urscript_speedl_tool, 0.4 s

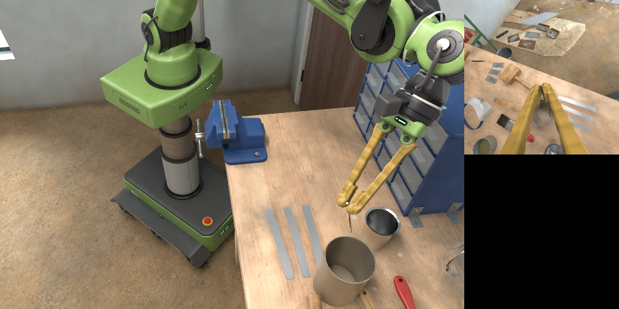R 187 497 353, -44 82 -38, -66 -1 75, 1. Camera 844, -1 74 68, 100 1 0

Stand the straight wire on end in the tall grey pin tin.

speedl(in_tool([0.004, -0.062, 0.006, 0.04, 0.13, -0.04]), a=5)
rq_move(255)
